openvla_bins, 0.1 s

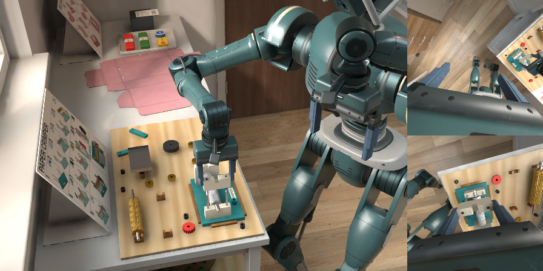R 35 115 1383, 4 81 59, -98 14 -13, 73. L 262 7 978, 4 81 58, -66 -42 63, 110. Base. Camera 1065, -4 -81 -58

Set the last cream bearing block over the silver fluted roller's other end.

128 130 129 128 128 128 145 128 128 128 128 128 128 255 128 128 128
